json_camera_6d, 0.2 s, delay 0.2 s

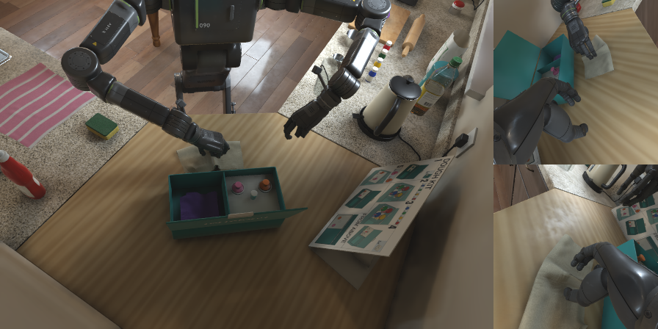R -123 -44 1139, -9 51 85, 98 -13 18, 42, tips 15 18 125, 23 75 125, 6 76 126, -10 40 66, -22 39 60. L 167 -112 1093, -12 52 85, 86 -37 35, 44, tips 15 -17 124, 24 -76 126, 6 -76 125, -10 -40 66, -22 -39 59. Base. Camera 988, 12 -52 -85
{"right": {"position": [-0.123, -0.044, 1.139], "rotation": [-0.203, -0.848, 0.489, 0.975, -0.130, 0.180], "gripper": 0.042, "thumb": [0.015, 0.018, 0.125], "index": [0.023, 0.075, 0.125], "middle": [0.006, 0.076, 0.126], "ring": [-0.010, 0.040, 0.066], "little": [-0.022, 0.039, 0.060]}, "left": {"position": [0.167, -0.112, 1.093], "rotation": [-0.491, -0.774, 0.399, 0.862, -0.367, 0.350], "gripper": 0.044, "thumb": [0.015, -0.017, 0.124], "index": [0.024, -0.076, 0.126], "middle": [0.006, -0.076, 0.125], "ring": [-0.010, -0.040, 0.066], "little": [-0.022, -0.039, 0.059]}, "base": [0.000, 0.000, 0.000]}

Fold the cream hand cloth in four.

{"right": {"position": [-0.124, -0.060, 1.138], "rotation": [-0.230, -0.846, 0.482, 0.969, -0.153, 0.195], "gripper": 0.052, "thumb": [0.015, 0.012, 0.125], "index": [0.023, 0.081, 0.125], "middle": [0.006, 0.081, 0.126], "ring": [-0.010, 0.040, 0.066], "little": [-0.021, 0.039, 0.060]}, "left": {"position": [0.167, -0.112, 1.093], "rotation": [-0.491, -0.775, 0.398, 0.862, -0.366, 0.350], "gripper": 0.043, "thumb": [0.015, -0.018, 0.124], "index": [0.024, -0.076, 0.126], "middle": [0.006, -0.076, 0.125], "ring": [-0.010, -0.040, 0.066], "little": [-0.021, -0.039, 0.059]}, "base": [0.000, 0.000, 0.000]}
